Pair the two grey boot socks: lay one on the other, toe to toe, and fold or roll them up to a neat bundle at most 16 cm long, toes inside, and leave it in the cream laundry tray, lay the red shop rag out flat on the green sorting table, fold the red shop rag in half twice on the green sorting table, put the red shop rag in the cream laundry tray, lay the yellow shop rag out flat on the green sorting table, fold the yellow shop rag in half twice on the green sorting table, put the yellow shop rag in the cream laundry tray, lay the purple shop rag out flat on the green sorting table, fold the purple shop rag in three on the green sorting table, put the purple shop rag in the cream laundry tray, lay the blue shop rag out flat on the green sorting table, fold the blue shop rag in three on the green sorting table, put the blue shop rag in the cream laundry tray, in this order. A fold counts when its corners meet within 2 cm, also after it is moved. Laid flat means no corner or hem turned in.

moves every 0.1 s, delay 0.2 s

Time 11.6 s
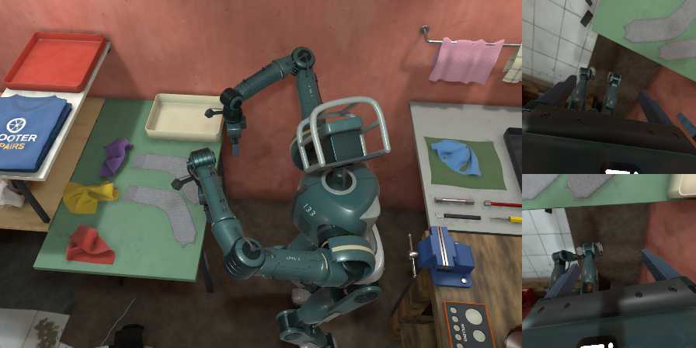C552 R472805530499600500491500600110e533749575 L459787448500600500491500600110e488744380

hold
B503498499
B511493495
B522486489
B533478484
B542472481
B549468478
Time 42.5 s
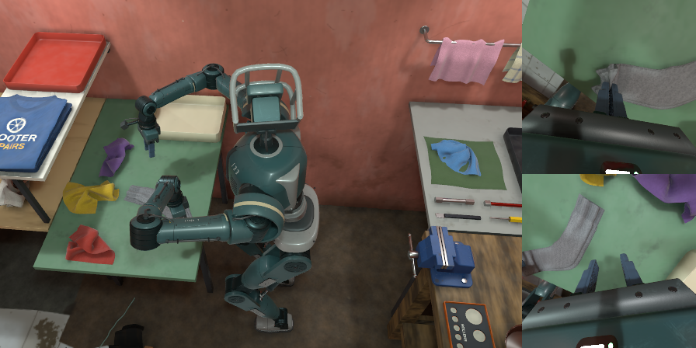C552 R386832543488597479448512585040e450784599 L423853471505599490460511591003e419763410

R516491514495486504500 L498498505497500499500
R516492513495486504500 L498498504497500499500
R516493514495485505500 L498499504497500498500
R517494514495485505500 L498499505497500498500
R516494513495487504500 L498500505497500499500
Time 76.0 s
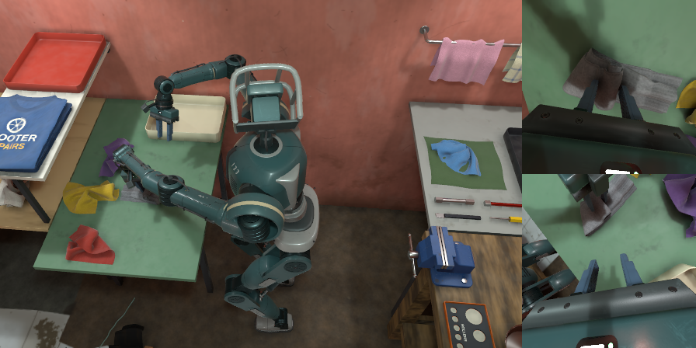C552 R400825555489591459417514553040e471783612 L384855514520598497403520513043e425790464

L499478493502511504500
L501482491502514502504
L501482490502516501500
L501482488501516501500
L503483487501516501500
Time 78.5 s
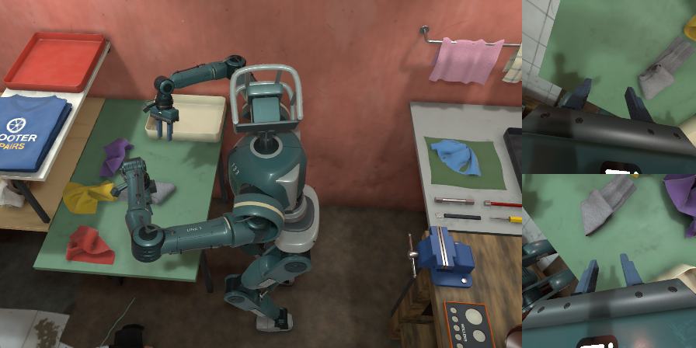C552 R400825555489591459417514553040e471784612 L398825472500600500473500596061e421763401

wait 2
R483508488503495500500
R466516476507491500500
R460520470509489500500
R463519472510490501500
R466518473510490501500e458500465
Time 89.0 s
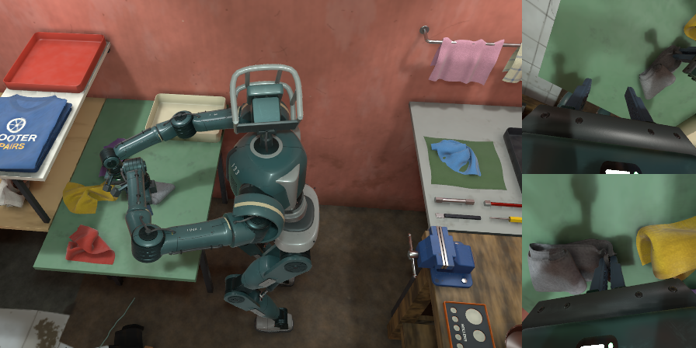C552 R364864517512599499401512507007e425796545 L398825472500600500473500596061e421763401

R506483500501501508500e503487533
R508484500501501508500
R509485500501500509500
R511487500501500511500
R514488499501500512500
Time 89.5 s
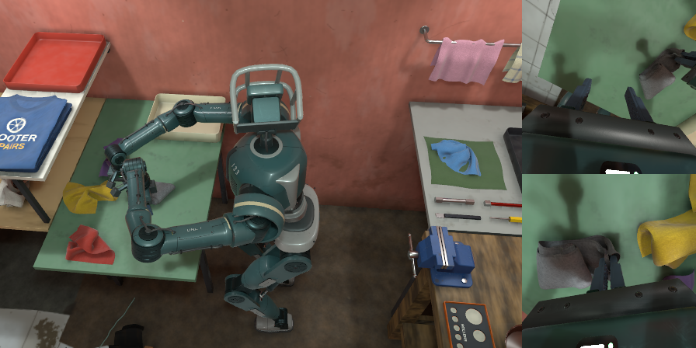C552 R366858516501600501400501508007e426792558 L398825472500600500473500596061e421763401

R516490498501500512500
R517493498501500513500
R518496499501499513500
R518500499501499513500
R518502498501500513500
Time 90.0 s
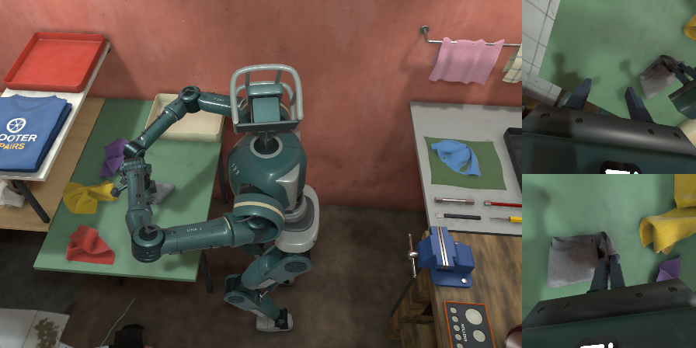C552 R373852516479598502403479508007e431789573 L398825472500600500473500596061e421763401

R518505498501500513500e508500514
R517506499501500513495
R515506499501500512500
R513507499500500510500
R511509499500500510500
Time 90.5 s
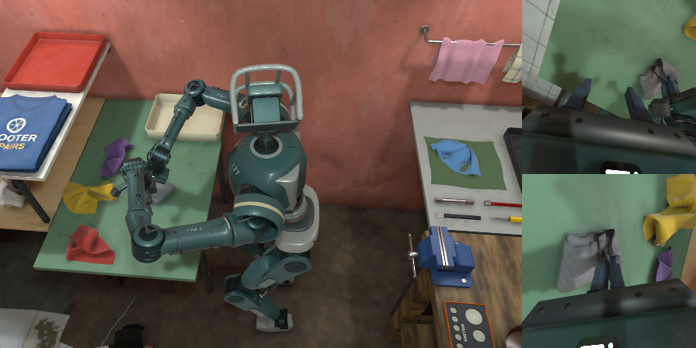C552 R383853515455589504411455506005e435789581 L398825472500600500473500596061e421763401

R509510499501500509500
R505506499501500506500
hold
hold
hold
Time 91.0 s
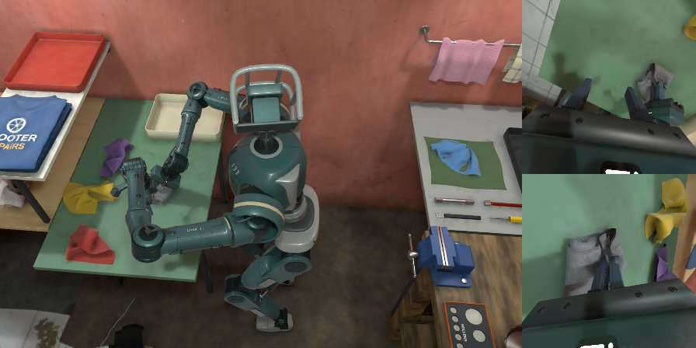C552 R388857515441581505419441506004e437794582 L398825472500600500473500596061e421763401

hold
R500500500500500498510
R500500500500500496507
R500499500499500496500
R501499500499500496505
R502500500500500496500
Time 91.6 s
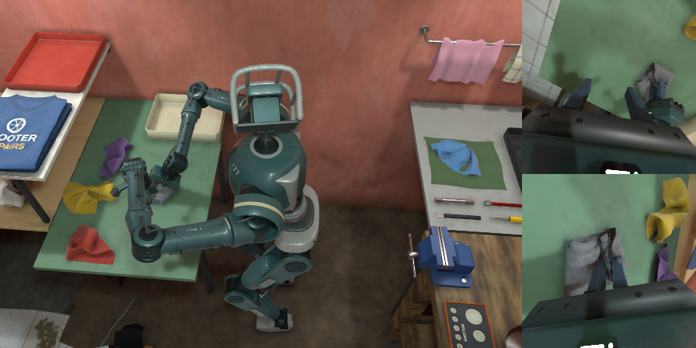C552 R388857515443582505418443506013e437793582 L398825472500600500473500596061e421763401

R502500500500500495503
R503500500499500492500
R505500500499500489500
R509500499499500488500
R513500499499500487500
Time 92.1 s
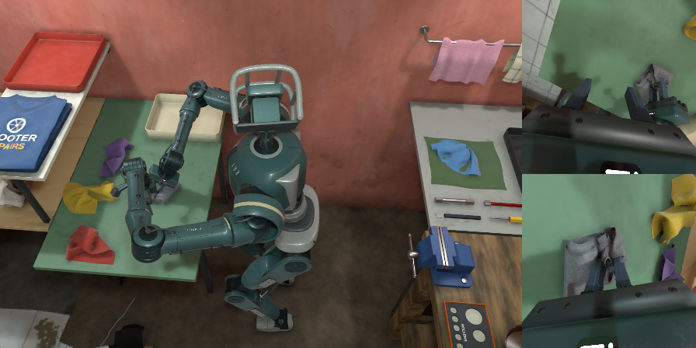C552 R389857515452587504413451507019e437792582 L398825472500600500473500596061e421763401

R515500499499500486500
R516499499499500486505
R517497499499502489500
R517492500499504492506e500494501
R517486502499505493500e502491505
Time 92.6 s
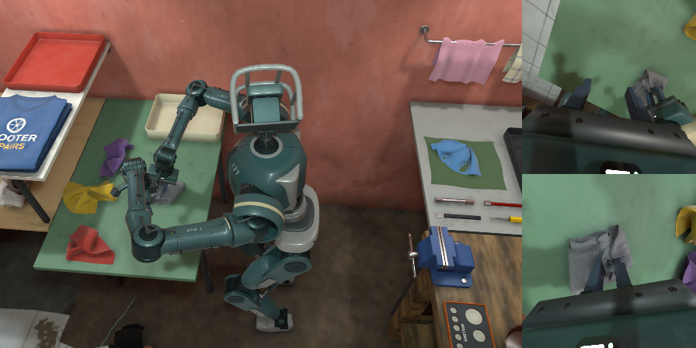C552 R396857514474597502404474507024e436791582 L398825472500600500473500596061e421763401

R515482503498506494508e503490506
R510482504498510496500
R504485503499513497508
R500487503499515497500
R499488502499516497509
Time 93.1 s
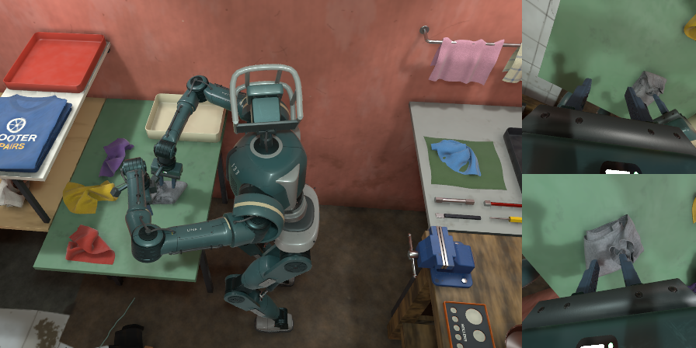C552 R404850515486599501403486519038e437787584 L398825472500600500473500596061e421763401

R499488503499516497500
R498489503499516497509
R497490502498516497500
R496490502498516497508
R495491502499515497500
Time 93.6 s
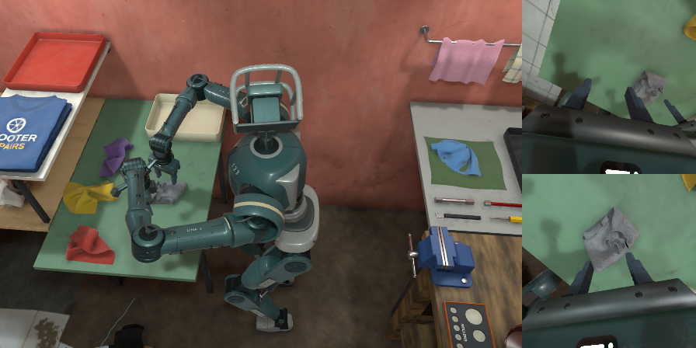C552 R403843517492600502412492546063e437785584 L398825472500600500473500596061e421763401

R494492502499515497509
R492493502499516497500
R491494502499515498500
R495497501499509498500
R498499500
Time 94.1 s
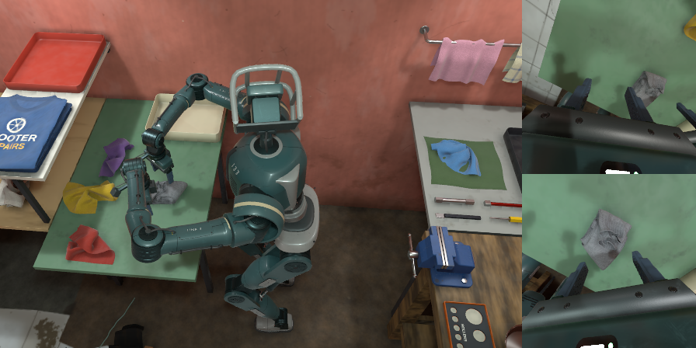C552 R400838518498600501429498570080e436784583 L398825472500600500473500596061e421763401

hold
hold
hold
hold
R500501498500507501505
R499502495500514501510e498497497
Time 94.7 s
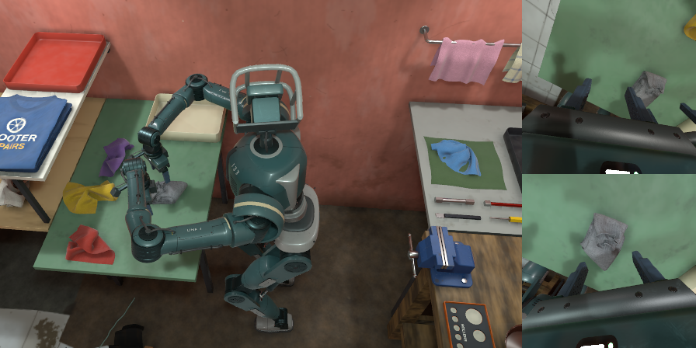C552 R399837518500600500434500576080e436783583 L398825472500600500473500596061e421763401

R499503494500517500500
R498504494500517500505
R499506495500517500500
R499506495500517500506
R499507496500517500500
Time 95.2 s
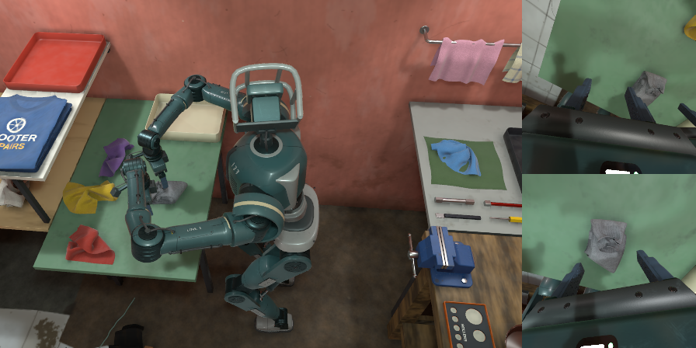C552 R398839515500600500456500590095e435783581 L398825472500600500473500596061e421762401

R499509497500516500505
R500510497500516500500
R500510498500516500504
R500511499500515501500
R500514499500513501500
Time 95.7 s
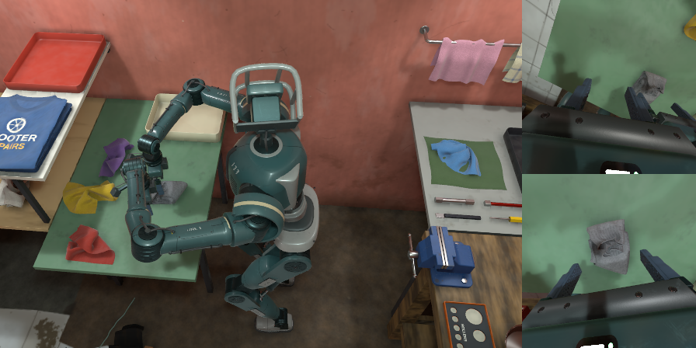C552 R398843514500600500485500599110e434786579 L398825472500600500473500596061e421762401

R500520499500507500500
R500527499e500511498
R500530500e501512499
R500528500e501511499
R500522500499500500500
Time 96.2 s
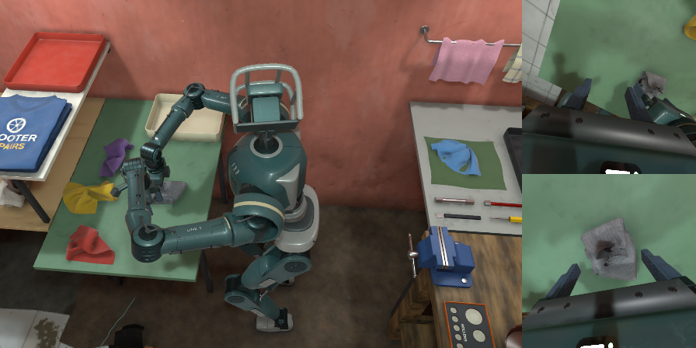C552 R398854513500600501500499600110e434791578 L398825472500600500473500596061e421762401

R499516500
R500512501
R500509500
hold
hold
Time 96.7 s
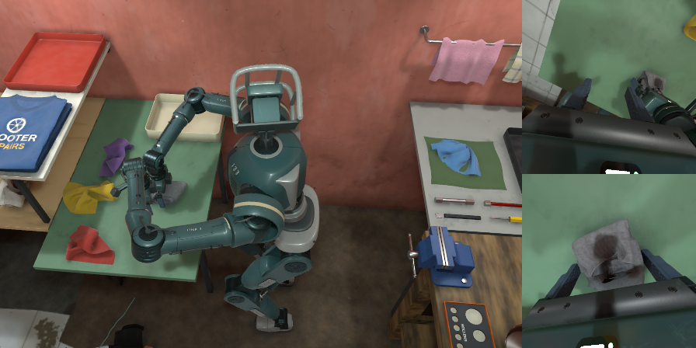C552 R398864513500600500500500600110e434796577 L398825472500600500473500596061e421763401

R500500500
hold
R500500500500500500491
hold
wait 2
R500500500500500500492
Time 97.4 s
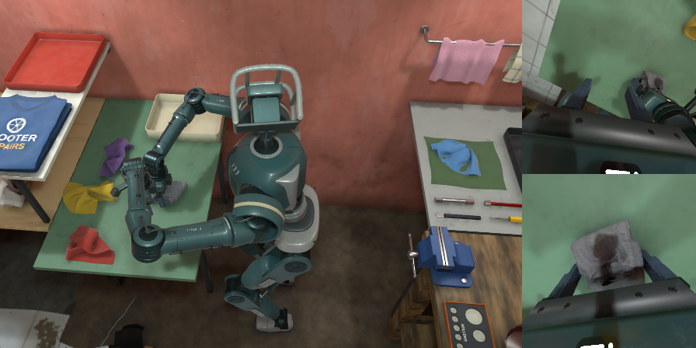C552 R398865513500600500500500600101e434796577 L398825472500600500473500596061e421763401

hold
R500500500500500500491
hold
hold
hold
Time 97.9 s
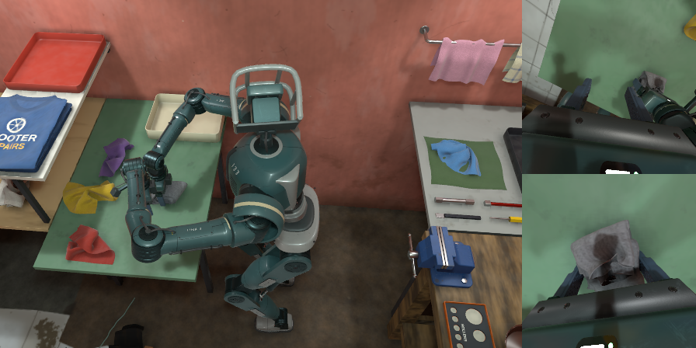C552 R398865513500600500500500600084e434796577 L398825472500600500473500596061e421763401

R500500500500500500491
hold
hold
hold
R500500500500500500492
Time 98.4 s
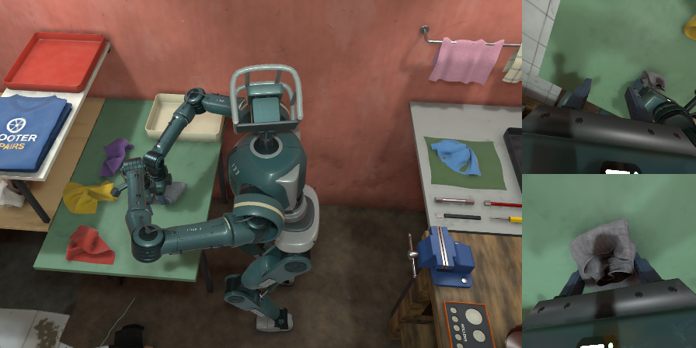C552 R398865513500600500500500600075e434796577 L398825472500600500473500596061e421763401

hold
hold
hold
R500500500500500500490
hold
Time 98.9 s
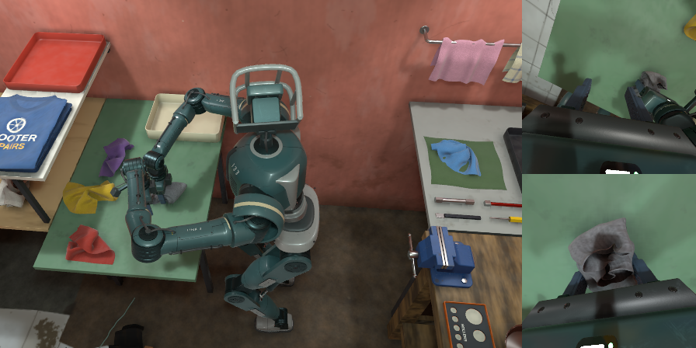C552 R398865513500600500500500600067e434796577 L398825472500600500473500596061e421763401

hold
hold
R500500500500500500493
hold
hold
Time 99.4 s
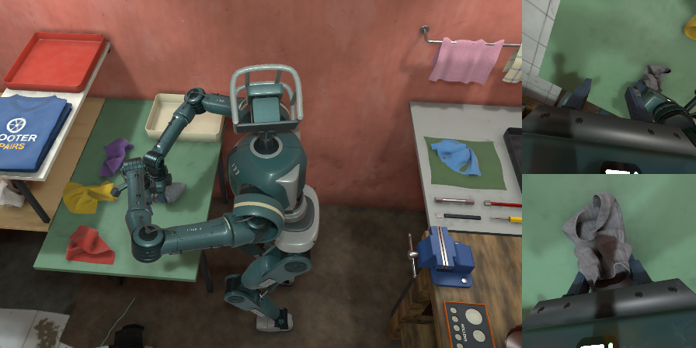C552 R398865513500600500500500600057e434796577 L398825472500600500473500596061e421763401

hold
hold
hold
hold
hold
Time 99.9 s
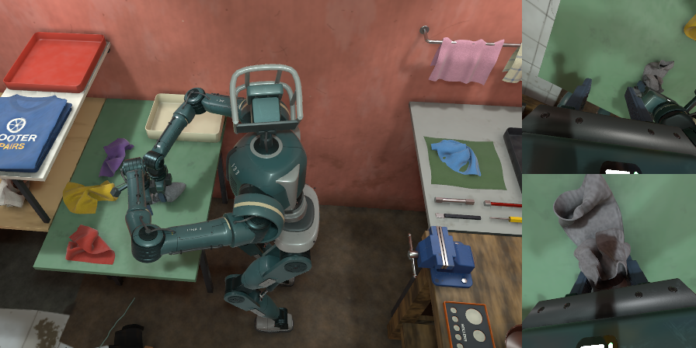C552 R398865513500600500500500600050e434796577 L398825472500600500473500596061e421763401

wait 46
R500500500500500500495
hold
hold
hold
R500500500500500500495
